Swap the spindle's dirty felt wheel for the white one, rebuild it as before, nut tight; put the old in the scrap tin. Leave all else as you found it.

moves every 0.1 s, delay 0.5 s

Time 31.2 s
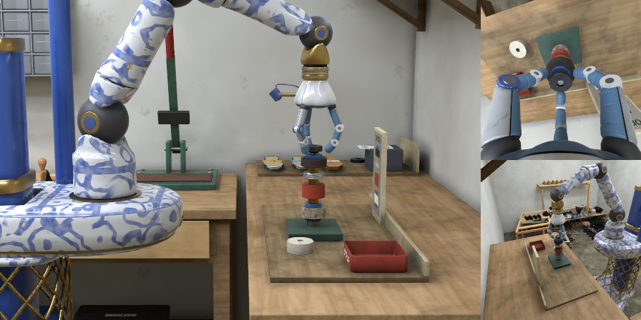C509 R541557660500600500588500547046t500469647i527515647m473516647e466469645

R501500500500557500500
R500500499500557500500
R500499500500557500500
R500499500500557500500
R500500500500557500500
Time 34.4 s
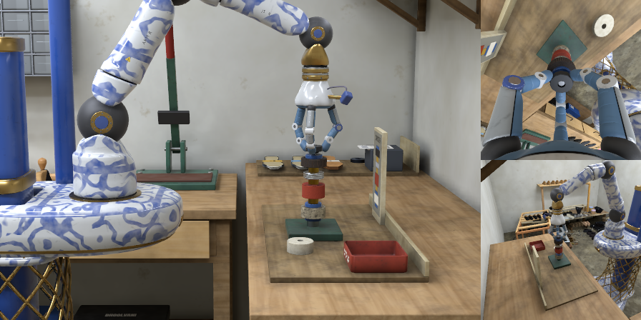C509 R541558660500600500403500477032t500477645i522512646m479512646e465468659

R500499500500444500500
R500499500500443500500
R500499499501443500500i482490491m520492490
R500499499501443500500
R500499500500443499500
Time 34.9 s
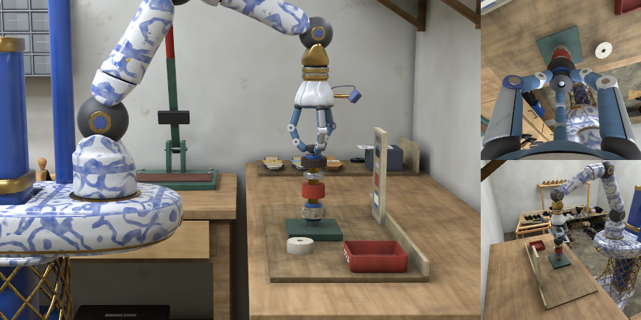C509 R541558660500600500440500420032t500477645i521512646m479511646e465468656

R501499500500443499500
R501499500500443500500
R501499500500443500500
R501498500500443500500
R501498500500442500500e501502487
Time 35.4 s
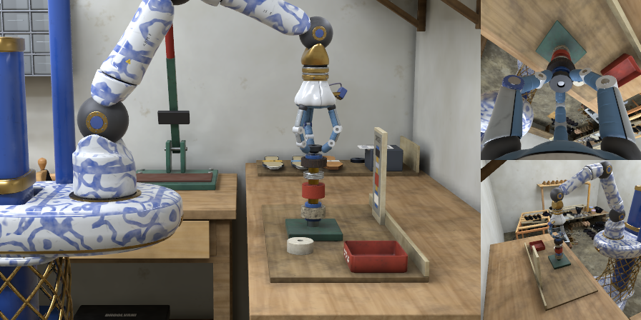C509 R541558660500600500549500413032t500476645i521512646m479512646e465468652

R501499500500443500500
R501499500501443500500
R501498500500443500500
R500498500500443499500
R500499501500443499500
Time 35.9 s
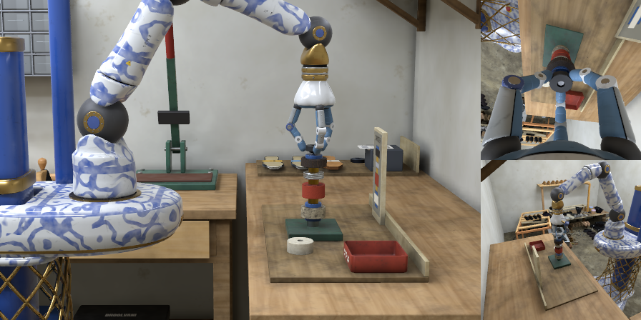C509 R541557660500600500599500489032t500476645i521512646m479511646e466468648

R500498501500443500500
R500498500500443500500
R500498500500443500500
R500498500500443500500e502506485
R500498500500443500500
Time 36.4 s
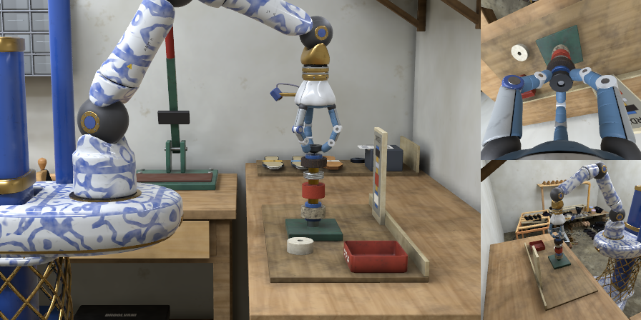C509 R541557660500600500559500581032t500476645i522512646m480512645e466470642

R500498500500442499500
R500498500500443499500
R500498500500443500500
R500498500500443500500
R500498500501444500500
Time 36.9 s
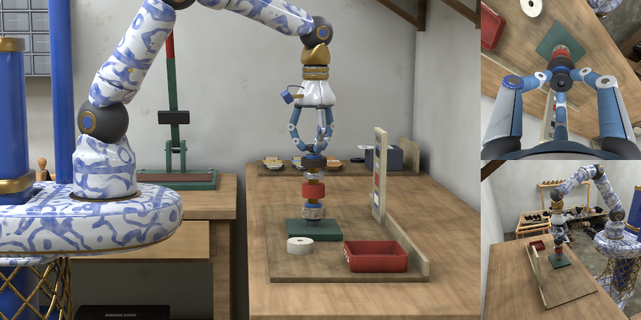C509 R541557660500600500460500592032t500476645i522512646m480512645e468472635

R500497499501452499500e503509483
R500496499500461499500
R499497500500478500500
R500498500500492500500i480491490m518490491
hold
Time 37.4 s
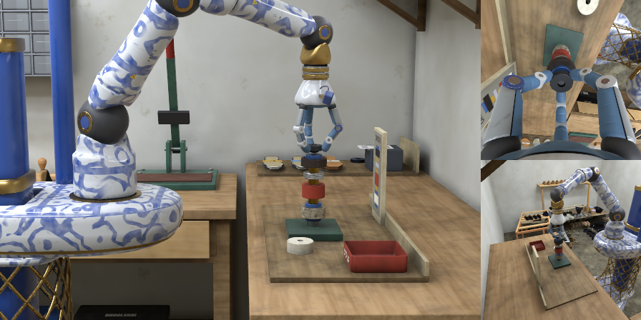C509 R541557660500600500401500511032t500477645i522512646m480512645e470476628

hold
hold
R500495500
R499488501e500502496
R498481506e501502496
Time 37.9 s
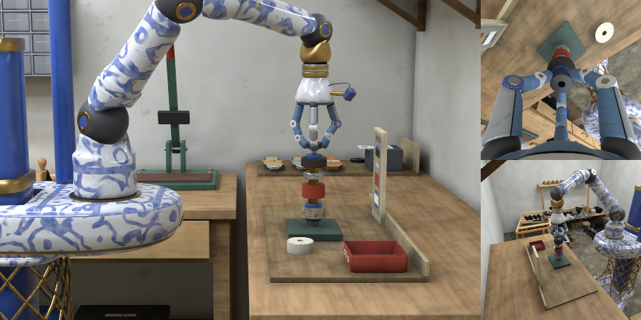C509 R541556660500600500407500464032t500477645i522512646m480512645e470478624

R497478512500501501500e500498503
R493481528500509501500e500493515
R489489542500520500500
R488497550500532500500
R487503552500541501500
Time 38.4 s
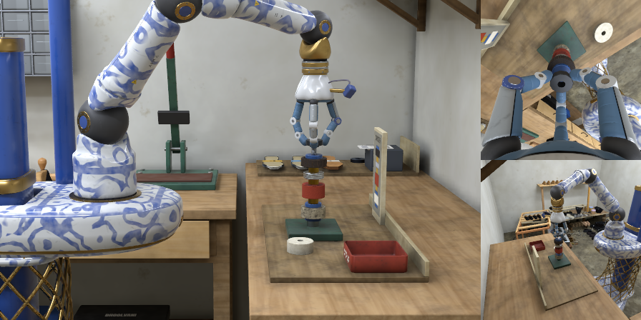C509 R541553661500600500406500465032t500477645i522512646m480512645e470478623

R487509553500546501500
R487514551500547500500
R488520549501547500500
R489527546501547500500
R490534541500547500500
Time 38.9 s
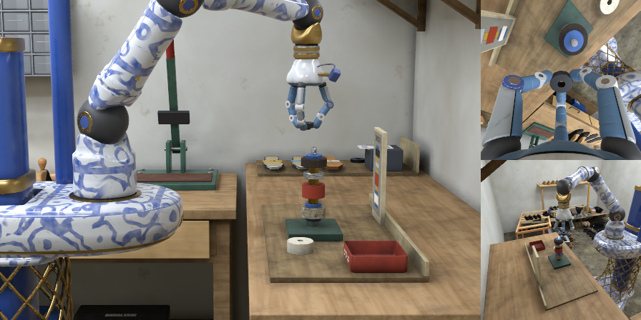C509 R536547683500600500400500508032t500477645i522512646m480512645e470474636

R491540536500547500500i480492490m517490491
R493544529501547500500
R494548523501547500500
R496551517500547500500
R497552512500545500500
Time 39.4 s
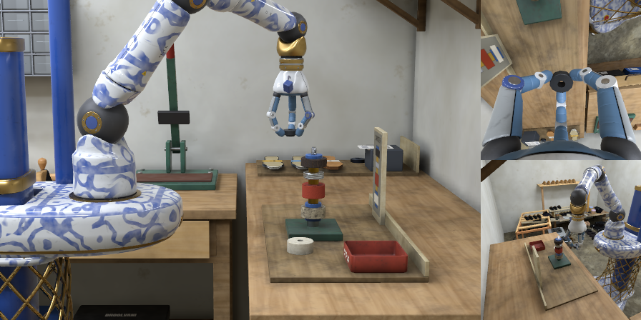C509 R530560708500600499441500581032t500477645i522512646m480512645e474474653

R498550507500537499500
R498547504500527499500
R499538502501515500500
R500527500
R500518499
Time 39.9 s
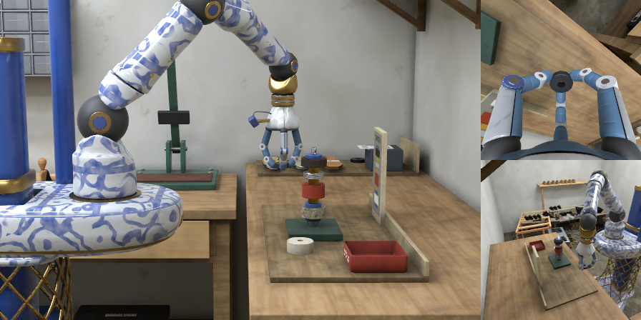C509 R527583719499600499514501599032t500477645i521512646m479512645e481481668

R499511500
R500504500
hold
hold
R500500500
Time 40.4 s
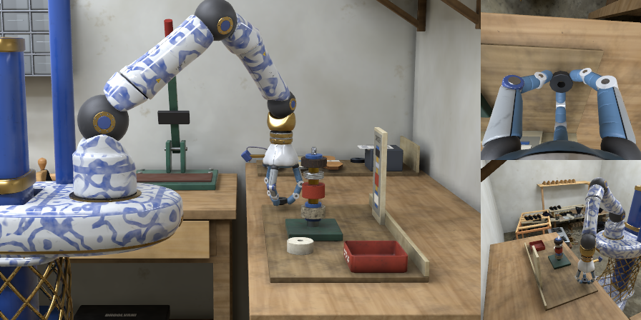C509 R526604720499600500546500589032t500477645i521512646m479512645e487488674

Rt500510496i485493493m514493494
Rt500503499i495497498m505498498
R500499500t500499500i501500500m499500500
Rt500499500i501501500m499500500
R500497500t500498500i501501500m499500500
R500492500t500498500i501501500m498501500
R500485500t500494500i504503500m495503500
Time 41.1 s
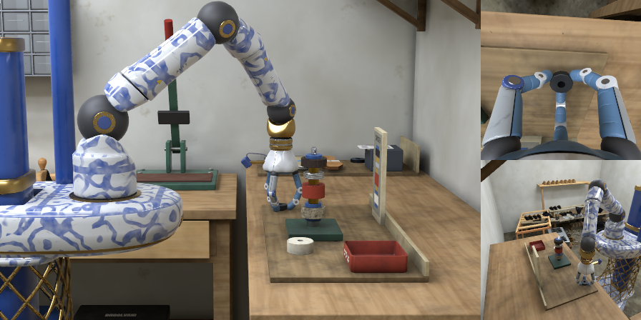C509 R526605720500600500546500589033t500476645i522513646m479512646e487489674

R500473499t500488500i510506500m489506500
R500462497500501500500t500484501i513508501m486508501
R501453494500505500500
R502450492500510500500i507504500
R504449488499516500500
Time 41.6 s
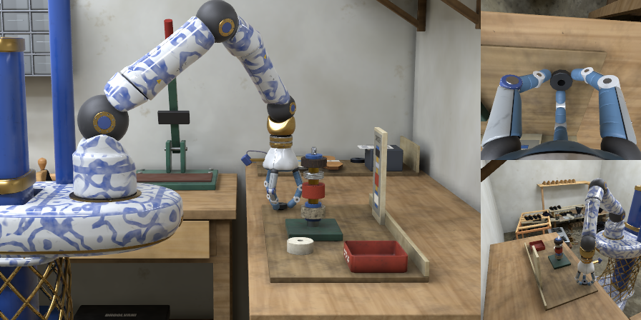C509 R526602720500600500546500589039t500473646i524514646m476513646e486487673

R504450483499521501500t500499500m499501500
R505453478500523501500i501500500
R507456472500523500500
R509461466500523500500
R510466461500524501500
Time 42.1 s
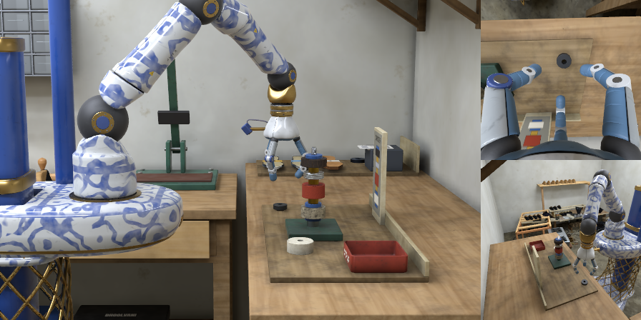C509 R527578717501600500558500581070t500457647i537522647m463521647e476476668

R511472457499524501500
R512479453499523501500
R512485450500523500500
R512490449500523500500
R512495450499519500500
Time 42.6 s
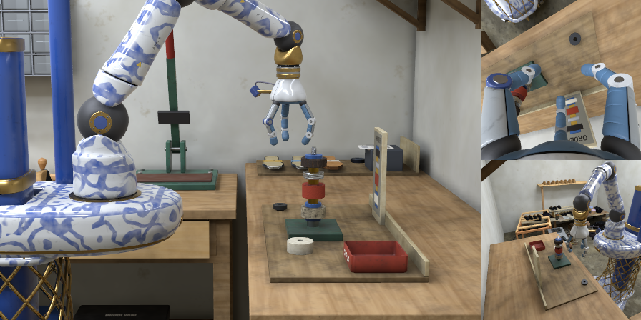C509 R532554699500600501589500546071t500456647i538522646m462522647e465468661

R513498451499513500500
R511501456499507500500
R508503466e505503487
R505506481
R502506492
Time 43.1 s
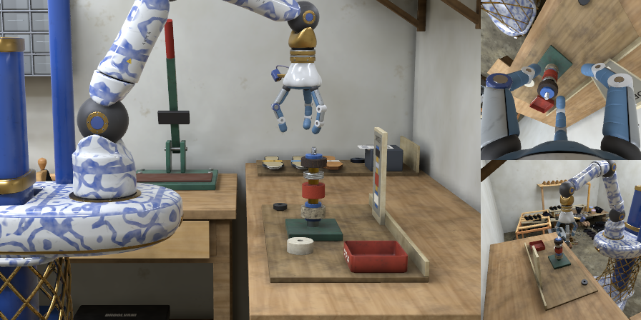C509 R538548673500600500600500508071t500456647i538522647m462522647e461466655

R500505499
hold
R500501500
hold
hold
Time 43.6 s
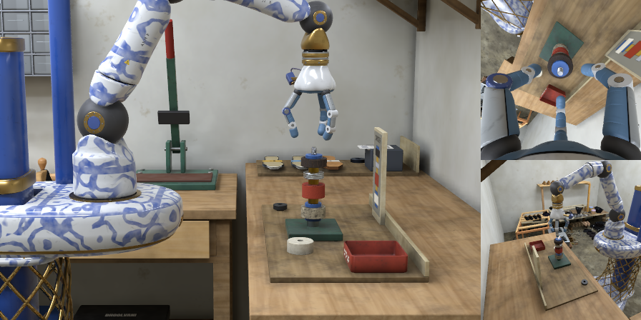C509 R541550660500600500600500505071t500456647i538522647m462522647e463467650

R500507500
R499514500
R499525499
R499531499
R500528500
R500518500
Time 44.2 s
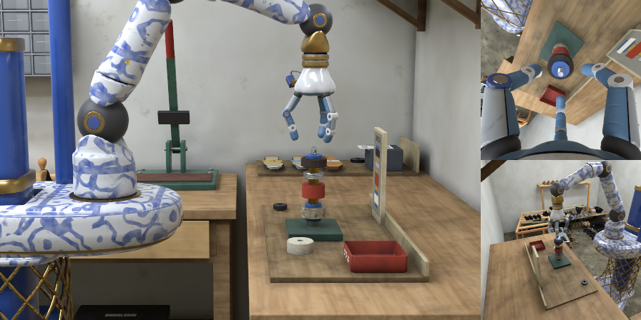C509 R541552660500600500600500505071t500456647i538522647m462522647e464467650

R499509500
hold
hold
hold
Rt500503500i498499500m503499500
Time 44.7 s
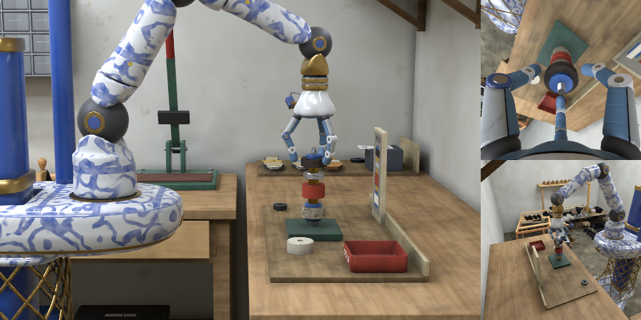C509 R541565660500600500600500505071t500456647i538522647m462522647e468469650

Rt500508500i493496500m508496500
Rt500512500i490494500m511494500
Rt500510500i490494500
Rt500504499i495497499m505497499
Rt500507497i490494496m510494496
Rt500512496i484491494m517490493
Rt500512496i484491494
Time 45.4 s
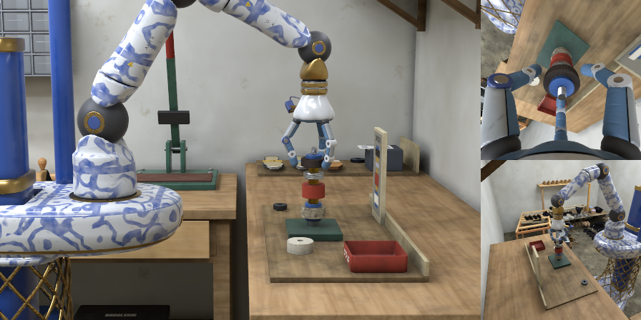C509 R541565660500600500600500505059t500463647i533519647m468519647e468470650

R500498500
R500494500
R500487500
R500478500
R500470500
R500467503
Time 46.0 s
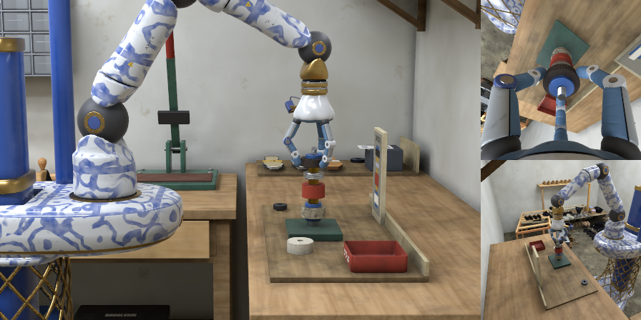C509 R541565660500600500600500505052t500466646i531517646m471517646e468470650

R501469509
R503478524
R505486539
R507495549
R507501553
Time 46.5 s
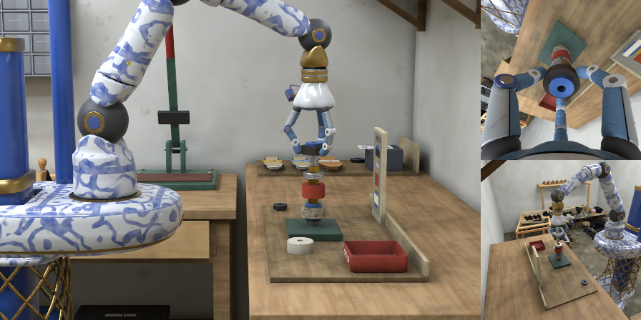C509 R541555660500600500600500505052t500466646i531517646m471517646e464467650

R507508554
R507513553
R507520551501500500500
R507526547
R505534542
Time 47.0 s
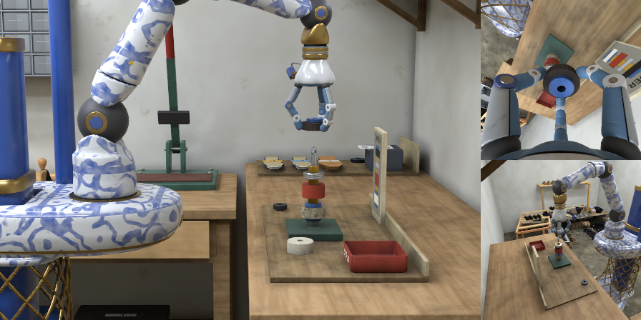C509 R543547678500600499600500505052t500466646i531517646m470517646e468469657

R505540537
R504545530
R503549524
R502552517
R502553513e517523509
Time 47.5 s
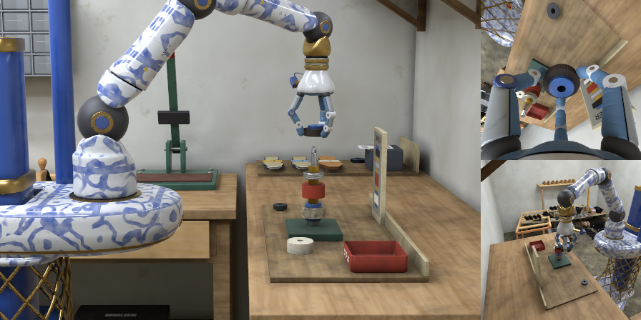C509 R547559707499600500600501505052t500466646i531517646m471517646e478478669

R501551507e517523506
R500549504m516492494
R500539501
R500528500
R500518499
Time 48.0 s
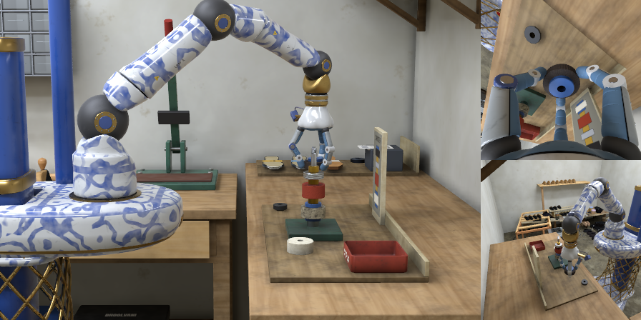C509 R549583719499600499600501505052t500466646i531517646m471517646e488491677

R500511499
R500504500
hold
hold
Rt500506499i492496498m508496498
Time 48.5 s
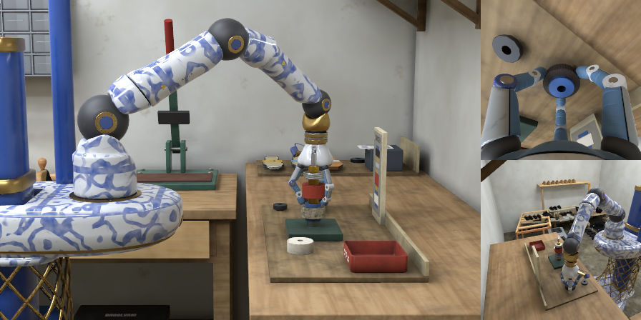C509 R549604721500600500600500505052t500466646i531517646m471517646e493499680

Rt500500501i500500501m501500500
R500500500t500499500i501500500m499500500
R500499499t500498500i501501500m499501500
R500494499t500498500i502501500m499501500
R500486499t500497500i502501500m498501500
R500473499t500495500i504503500m495503500
R500461498i503502500
R499453495
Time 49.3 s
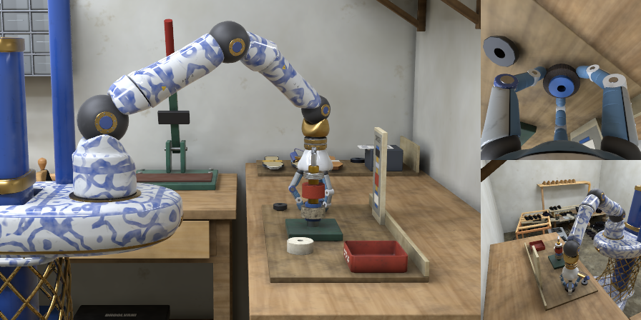C509 R549605721500600500600500505055t500465647i532518646m469517646e493500680

R498449492
R498448488t500499500
R498450484
R497453478
R497456472
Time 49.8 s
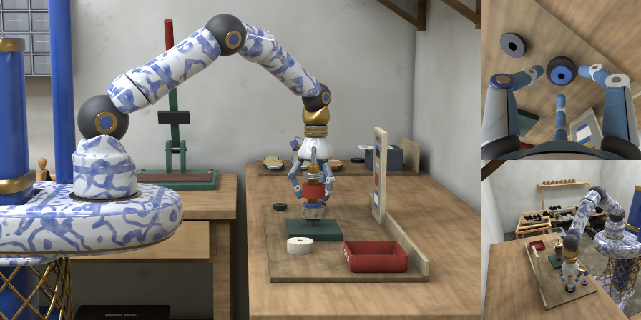C509 R549592720500600500600500505065t500459647i535520646m465520646e489492677

R496460466
R495465462
R494472456
R494478453
R494484450
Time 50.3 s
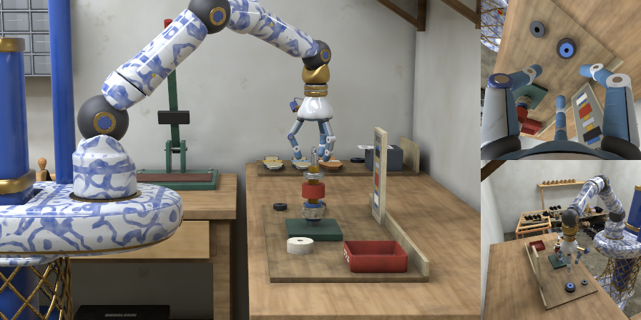C509 R548566711500600500600500505067t500458647i536520646m464521646e480480669

R493489449
R493494448
R493498449
R495501457
R496503467
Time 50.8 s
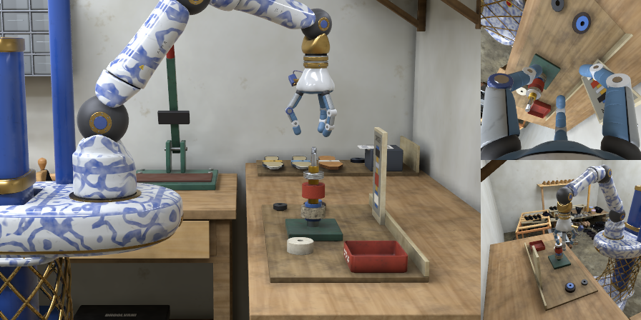C509 R545550689500600501600500505067t500458647i536520646m464521646e470471659

R497506481
R499506492
R500504498
R500503500
hold
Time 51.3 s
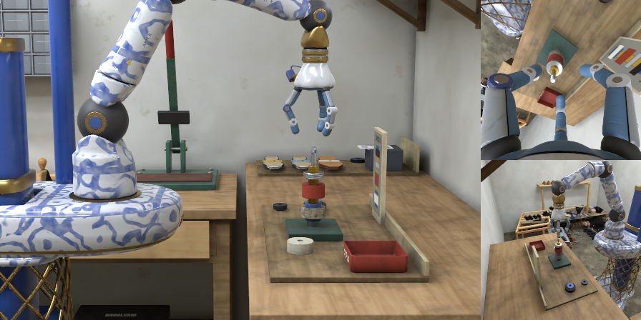C509 R541549662500600501600500505067t500458647i536520646m464521646e463467651

hold
R500500500
hold
hold
R500505500t500501500
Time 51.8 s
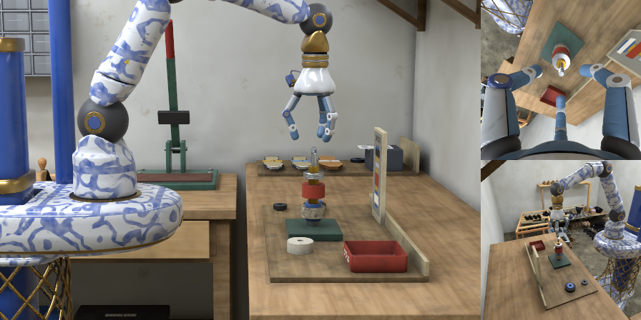C509 R541551660500600500600500505067t500458647i536520646m464521646e463467651

R500512501t500504499i495497499m505497499
R500523501t500502500i498499500m501499500
R500532501t500502500i497499500m503499500e509505495
R500536500t500507499i492495499m508495499
R500535499t500501500i498499500m502499500
R499527500t500507499i492495498m508495499
R499517500t500497501i504502501m497502501
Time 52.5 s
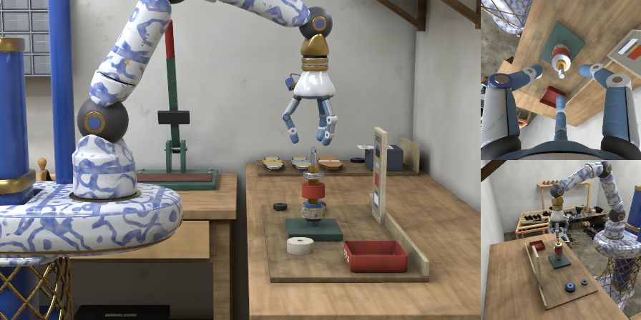C509 R541554660500600500600500505063t500460646i534519646m466520646e465468651

R499508500t500498501
hold
hold
hold
Rt500503500i497499500m502499500
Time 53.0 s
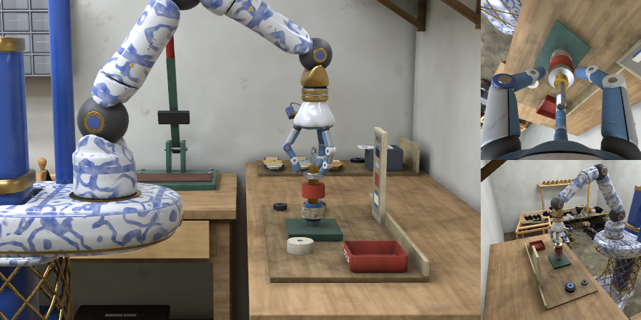C509 R541571660499600500600501505050t500466646i528516645m472516645e470471649

Rt500509500i492496500m507496500
Rt500512500i490494500m510494500
Rt500505500i493496500m507496500
Rt500504499i495497499m505497499
Rt500507497i490494496m510494496
Rt500513495i484491493m516491493
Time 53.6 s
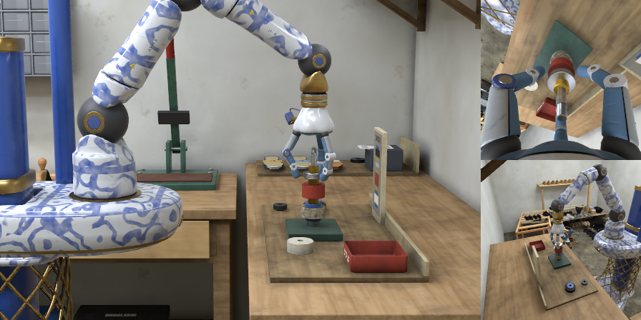C509 R541572660500600500600500505053t500466647i530518647m470518646e470471649

Ri484491493
R500498500
R500494500
R500487500
R500478500
R500469500
R500466500
R500465500
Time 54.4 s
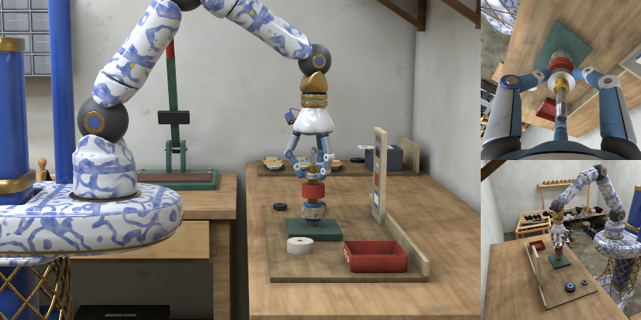C509 R541572660500600500600500505041t500473646i525514646m475514646e470471649

R499467502
R497470508
R492478521
R487485534
R482496544
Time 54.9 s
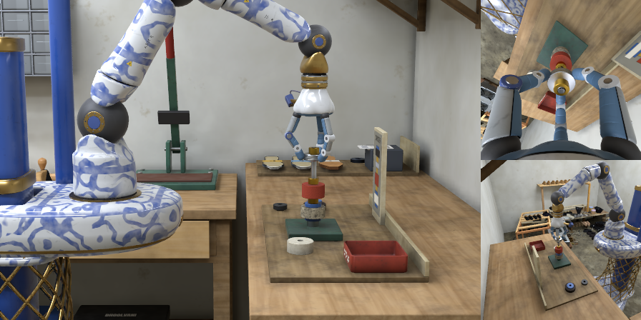C509 R541558660500600500600500505041t500473646i525514646m475514646e465468650

R481506547
R482520545
R485530539
R488539531
R490545524
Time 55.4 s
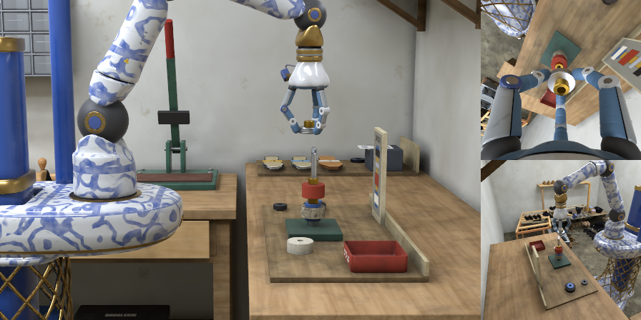C509 R537547671500600500600500505041t500473646i525514646m475514646e459465654

R492549518
R494551513
R496552508
R497553506
R498550504e526520506
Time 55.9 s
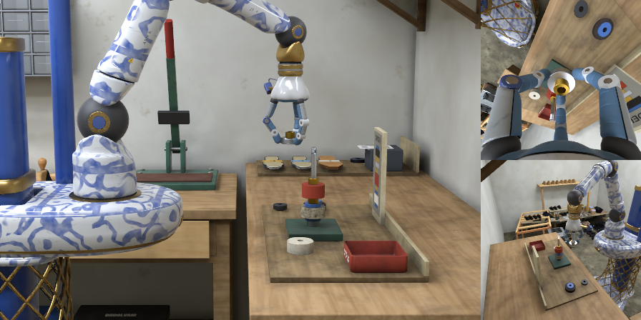C509 R528564693500600500600500505041t500473646i525514646m475514646e463467660

R499546502
R499536500
R500525500
R500515500
R500510499
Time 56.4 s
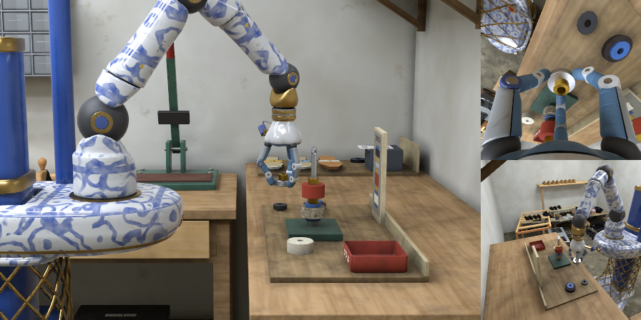C509 R526590697499600500600501505041t500473646i525514646m475514646e476475665

hold
hold
R500502500
hold
Rt500508497i488494495m512495495
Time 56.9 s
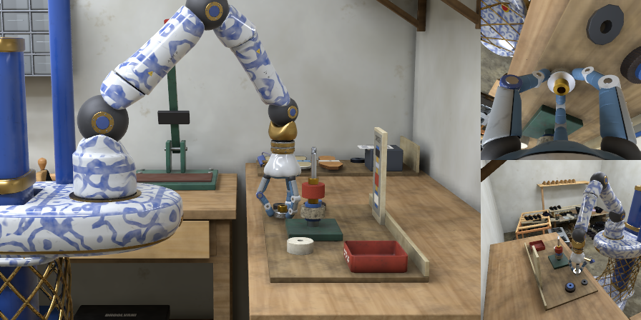C509 R526605698500600500600500505040t500473646i525514646m475514646e482481667

Rt500503499i496498499m504498499
Rt500499500i501500500m499500500
R500501500t500498500i501501500m499501500
R500499500t500498500i502501500m498501500
R500494500t500497500i502501500m498501500
R500487500t500494500i505503500m495503500
R500475499t500490500i508505500m491505500
R500464498m493504500
R501455497
